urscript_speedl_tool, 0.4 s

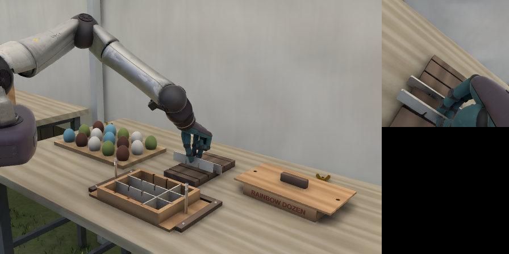R 19 453 1151, 0 100 0, 64 0 77, 0, tips 15 41 124, 23 55 125, 7 55 125, -10 40 61, -21 40 55. Base. Camera 515, 1 29 96, 100 -3 0

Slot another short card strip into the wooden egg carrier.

speedl(in_tool([-0.021, -0.163, -0.033, -0.02, -0.05, 1.23]), a=5)
rq_move(255)
set_thumb([0.000, 0.000, 0.000])
set_index([0.000, 0.000, 0.000])
set_middle([0.000, 0.000, 0.000])
set_ring([0.000, 0.003, -0.010])
set_little([-0.001, 0.000, -0.008])
set_base([0.000, 0.000, 0.000])
